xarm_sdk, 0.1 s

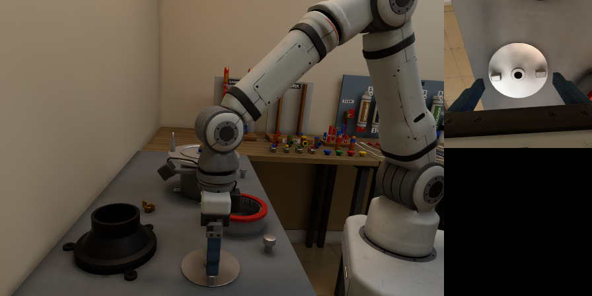R 431 304 863, 0 0 -100, 39 -92 0, 109. Camera 268 748 1175, 32 -91 -25, -94 -34 6
arm.set_servo_cartesian([430.5, 303.7, 863.0, -180.0, 0.0, 23.0])
arm.set_gripper_position(846)

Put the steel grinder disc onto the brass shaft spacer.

arm.set_servo_cartesian([431.3, 303.0, 847.7, -180.0, 0.1, 24.0])
